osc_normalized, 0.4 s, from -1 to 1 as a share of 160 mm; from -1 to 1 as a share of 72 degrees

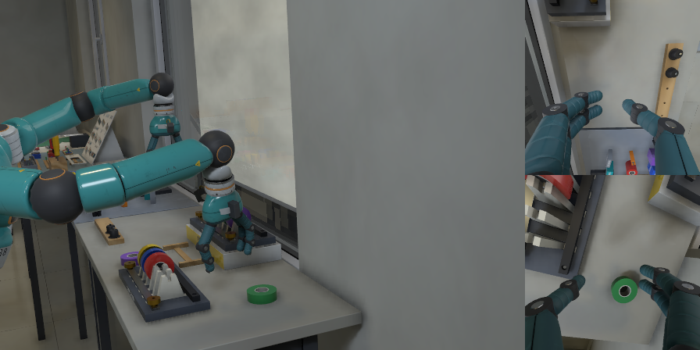R 646 -297 92, 5 22 -98, 81 56 17, 77, tips 0 -48 146, 12 46 147, -12 46 147. L 539 330 192, -1 1 -100, -99 -16 0, 28, tips 0 23 145, 12 -22 147, -12 -22 147. Base. Camera 547 -1529 487, 14 97 -18, 99 -16 -6

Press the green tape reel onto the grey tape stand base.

[0.285, -0.114, -0.129, -0.286, -0.078, 0.090, -0.22, 0.000, 0.000, 0.000, 0.000, 0.000, 0.000, 0.000, 0.000, 0.000, 0.000, 0.000, 0.000, 0.000, 0.000, 0.000, 0.57, 0.000, 0.000, 0.000, 0.000, 0.000, 0.000, 0.000, 0.000, 0.000, 0.000, 0.000, 0.000]
